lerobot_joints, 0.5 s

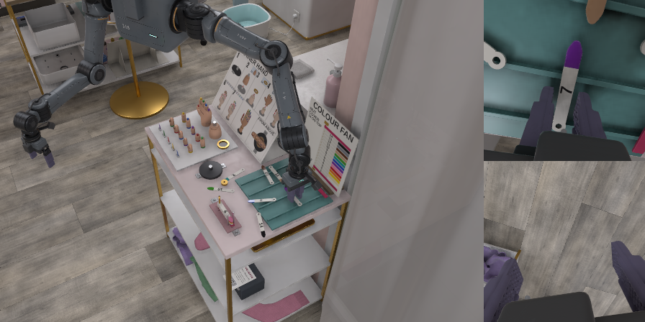R joints 16 1 4 76 -10 -92 6, 526 -261 697, 0 0 -100, 0 -100 0, 94. L joints 82 87 -117 57 -60 18 -54, 264 773 809, 0 0 -100, -87 49 0, 24. Torso joints 477. Base. Camera 1297 1164 2097, -60 -36 -71, -51 86 0
{"right_j1.pos": 16.2, "right_j2.pos": 0.6, "right_j3.pos": 3.5, "right_j4.pos": 75.8, "right_j5.pos": -9.5, "right_j6.pos": -92.1, "right_j7.pos": 6.0, "right_grip.pos": 100, "left_j1.pos": 82.5, "left_j2.pos": 86.9, "left_j3.pos": -117.3, "left_j4.pos": 57.2, "left_j5.pos": -59.6, "left_j6.pos": 17.7, "left_j7.pos": -54.0, "left_grip.pos": 25, "t1.pos": 477.2, "forward.pos": 0.0, "left.pos": 0.0, "turn_left.pos": 0.0}

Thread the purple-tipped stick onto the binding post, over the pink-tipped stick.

{"right_j1.pos": 16.2, "right_j2.pos": 0.6, "right_j3.pos": 3.5, "right_j4.pos": 75.8, "right_j5.pos": -9.5, "right_j6.pos": -92.1, "right_j7.pos": 6.0, "right_grip.pos": 100, "left_j1.pos": 82.2, "left_j2.pos": 86.8, "left_j3.pos": -117.4, "left_j4.pos": 57.1, "left_j5.pos": -59.2, "left_j6.pos": 17.8, "left_j7.pos": -53.8, "left_grip.pos": 0, "t1.pos": 477.2, "forward.pos": 0.0, "left.pos": 0.0, "turn_left.pos": 0.0}
